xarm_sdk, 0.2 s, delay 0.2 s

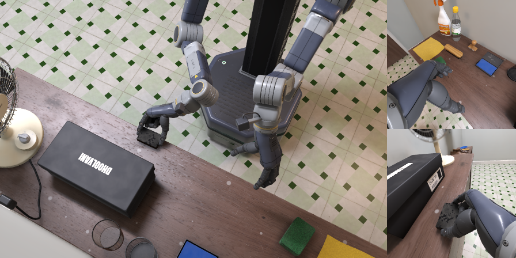R 645 -133 820, 70 -1 -71, 0 -100 1, 44, tips 14 6 126, 15 87 128, 6 44 63, -10 42 57, -22 41 51. L 670 200 1014, 33 -35 -88, -42 -89 19, 90, tips 15 6 124, 21 -99 126, 4 -99 126, -12 -100 122, -28 -99 105. Camera 1041 245 2043, -36 -20 -91, -47 88 -1
right.set_servo_cartesian([645.4, -132.7, 820.2, 179.5, -44.6, 0.1])
right.set_gripper_position(389)
right.move_thumb(13.8, 6.4, 125.8)
right.move_index(15.3, 86.8, 127.7)
right.move_middle(6.5, 43.9, 63.1)
right.move_ring(-10.2, 41.5, 56.6)
right.move_little(-21.6, 41.5, 51.4)
left.set_servo_cartesian([669.7, 199.6, 1014.0, 167.6, -25.8, -19.9])
left.set_gripper_position(795)
left.move_thumb(15.1, 5.8, 124.2)
left.move_index(20.6, -99.3, 125.7)
left.move_middle(3.9, -98.8, 125.6)
left.move_ring(-12.5, -100.1, 121.6)
left.move_little(-28.0, -99.4, 105.0)

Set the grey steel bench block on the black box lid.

right.set_servo_cartesian([653.8, -135.9, 898.3, 179.4, -44.9, 0.3])
right.set_gripper_position(260)
right.move_thumb(18.7, 45.7, 119.8)
right.move_index(17.5, 50.9, 122.8)
right.move_middle(6.5, 44.8, 62.6)
right.move_ring(-10.2, 43.1, 55.9)
right.move_little(-21.4, 42.2, 50.7)
left.set_servo_cartesian([668.8, 199.7, 1014.8, 167.6, -25.9, -19.9])
left.move_thumb(15.2, 5.3, 124.1)
left.move_index(20.3, -99.4, 126.0)
left.move_middle(4.0, -99.0, 125.6)
left.move_ring(-12.5, -99.9, 121.6)
left.move_little(-28.1, -99.5, 105.3)
